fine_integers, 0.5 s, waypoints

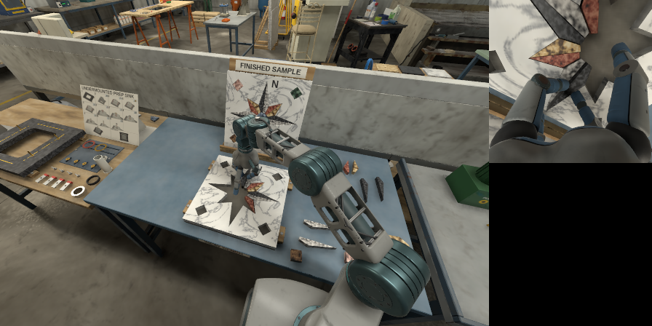R 523 345 49, 0 0 -100, 11 99 0, 12, tips 0 -16 157, 99 0 155, 0 14 157, -97 0 156. Base. Camera 16 188 697, 65 21 -73, 30 -95 0
52299,34482,4938,-1679,-31353,2,1164,0,-1640,15654,9867,0,15508,0,1424,15695,-9729,0,15609,0,0,0

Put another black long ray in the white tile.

52327,34464,5307,-1685,-31359,-8,1647,0,-1992,15670,9946,0,15526,0,1749,15706,-9809,0,15562,23,0,-4
